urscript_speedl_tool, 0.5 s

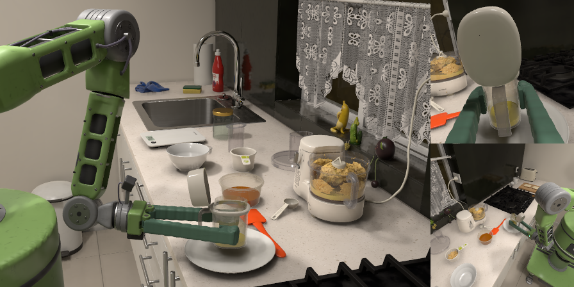R 31 511 989, 100 9 -5, -5 0 -100, 57. Camera 580, 0 31 95, 100 0 0

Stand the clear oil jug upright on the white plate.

speedl(in_tool([-0.039, -0.001, 0.004, 0.00, 0.00, 0.00]), a=5)
rq_move(172)
